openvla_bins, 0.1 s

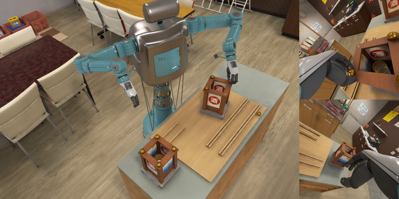R -90 14 1303, 10 68 72, 42 63 -65, 35, tips 15 22 124, 24 72 125, 7 71 125. L 532 -126 1491, 10 68 73, -26 -69 68, 22, tips 15 -29 124, 24 -66 125, 6 -67 125. Base. Camera 2101, -10 -68 -73

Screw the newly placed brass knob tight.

128 128 128 128 128 128 92 128 128 128 128 128 128 128 128 128 128 129 128 132 149 151 8 128 126 127 128 130 128 128 129 128 128 128 128
